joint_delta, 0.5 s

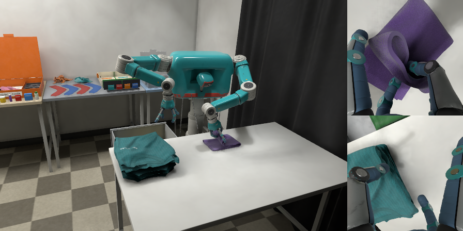R joints 78 73 -87 125 86 -71 31, 365 -274 997, 0 1 -100, 79 61 1, 69, tips 0 -41 123, 92 0 112, 0 41 123, -97 0 108. L joints 71 9 -87 74 76 -98 6, 371 55 868, -12 40 -91, -23 88 42, 4, tips 0 11 122, 76 0 122, 0 -6 118, -77 0 122. Torso joints 537. Base. Camera 1773 -472 1615, -91 15 -39, 15 99 3

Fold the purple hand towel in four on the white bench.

R500500500500500500500501t500500500i503500497m500500500r501500500 L492356460255493477413496t500480486i501500500m500522483r500500500 B500500500
